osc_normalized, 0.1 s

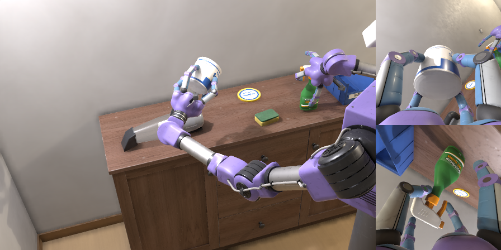R 575 -531 976, 60 -40 -69, 65 75 12, 53, tips 0 -35 179, 116 0 177, 0 37 180, -116 0 177. L 785 -50 1133, 24 -92 32, -97 -21 12, 98, tips 0 60 179, 59 1 178, 0 -58 178, -58 1 178. Camera -232 1004 2031, 58 -55 -61, -73 -68 -8

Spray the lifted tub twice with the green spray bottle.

[-0.001, 0.000, -0.010, 0.000, 0.000, 0.000, 0.61, 0.000, 0.000, 0.000, 0.000, 0.000, 0.000, 0.000, 0.000, 0.000, 0.000, 0.000, 0.000, 0.017, 0.028, 0.007, -0.019, 0.001, 0.019, 0.15, 0.000, 0.000, 0.000, 0.000, 0.000, 0.000, 0.000, 0.000, 0.000, 0.000, 0.000, 0.000]
